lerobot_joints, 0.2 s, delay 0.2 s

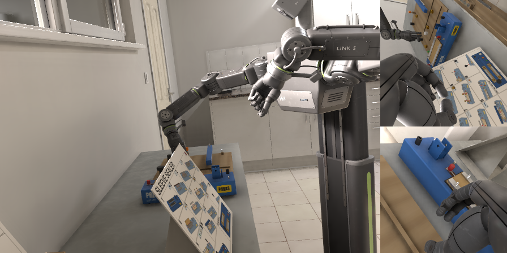R joints 71 73 -97 77 131 -68 -93, 427 -407 113, -11 1 -99, 13 99 0, 35, tips 13 16 104, 20 63 105, 5 64 105, -8 34 55, -18 33 50. L joints 123 76 -111 113 122 -64 -92, 471 268 368, 57 -2 -82, 34 92 21, 0, tips 15 -31 91, 16 -48 92, 6 -37 62, -8 -34 56, -18 -33 50. Torso joints 793. Base. Camera 1009 1031 535, -40 -90 -18, -90 42 -13
{"right_j1.pos": 71.5, "right_j2.pos": 73.2, "right_j3.pos": -97.1, "right_j4.pos": 76.9, "right_j5.pos": 131.1, "right_j6.pos": -68.1, "right_j7.pos": -93.3, "right_grip.pos": 43, "right_thumb_x.pos": 12.9, "right_thumb_y.pos": 16.2, "right_thumb_z.pos": 104.1, "right_index_x.pos": 19.6, "right_index_y.pos": 62.7, "right_index_z.pos": 105.0, "right_middle_x.pos": 5.1, "right_middle_y.pos": 64.4, "right_middle_z.pos": 105.1, "right_ring_x.pos": -8.3, "right_ring_y.pos": 33.5, "right_ring_z.pos": 54.7, "right_little_x.pos": -17.7, "right_little_y.pos": 33.0, "right_little_z.pos": 49.6, "left_j1.pos": 123.2, "left_j2.pos": 76.2, "left_j3.pos": -111.5, "left_j4.pos": 112.6, "left_j5.pos": 121.8, "left_j6.pos": -63.9, "left_j7.pos": -92.5, "left_grip.pos": 0, "left_thumb_x.pos": 14.8, "left_thumb_y.pos": -31.0, "left_thumb_z.pos": 90.7, "left_index_x.pos": 16.0, "left_index_y.pos": -47.6, "left_index_z.pos": 92.0, "left_middle_x.pos": 5.6, "left_middle_y.pos": -36.8, "left_middle_z.pos": 62.4, "left_ring_x.pos": -8.5, "left_ring_y.pos": -34.0, "left_ring_z.pos": 55.5, "left_little_x.pos": -18.3, "left_little_y.pos": -33.2, "left_little_z.pos": 50.2, "t1.pos": 793.3, "forward.pos": 0.0, "left.pos": 0.0, "turn_left.pos": 0.0}

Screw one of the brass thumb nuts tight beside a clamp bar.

{"right_j1.pos": 64.3, "right_j2.pos": 78.2, "right_j3.pos": -96.1, "right_j4.pos": 72.1, "right_j5.pos": 134.6, "right_j6.pos": -69.3, "right_j7.pos": -115.1, "right_grip.pos": 44, "right_thumb_x.pos": 12.9, "right_thumb_y.pos": 15.4, "right_thumb_z.pos": 104.1, "right_index_x.pos": 19.7, "right_index_y.pos": 63.4, "right_index_z.pos": 105.0, "right_middle_x.pos": 5.0, "right_middle_y.pos": 63.9, "right_middle_z.pos": 105.1, "right_ring_x.pos": -8.3, "right_ring_y.pos": 33.5, "right_ring_z.pos": 54.8, "right_little_x.pos": -17.8, "right_little_y.pos": 33.0, "right_little_z.pos": 50.1, "left_j1.pos": 123.1, "left_j2.pos": 76.0, "left_j3.pos": -111.5, "left_j4.pos": 112.4, "left_j5.pos": 121.8, "left_j6.pos": -63.9, "left_j7.pos": -92.6, "left_grip.pos": 0, "left_thumb_x.pos": 14.8, "left_thumb_y.pos": -31.1, "left_thumb_z.pos": 90.7, "left_index_x.pos": 16.0, "left_index_y.pos": -47.7, "left_index_z.pos": 92.1, "left_middle_x.pos": 5.5, "left_middle_y.pos": -36.8, "left_middle_z.pos": 62.5, "left_ring_x.pos": -8.5, "left_ring_y.pos": -34.0, "left_ring_z.pos": 55.6, "left_little_x.pos": -18.2, "left_little_y.pos": -33.2, "left_little_z.pos": 50.2, "t1.pos": 793.3, "forward.pos": -0.1, "left.pos": 0.0, "turn_left.pos": 0.0}
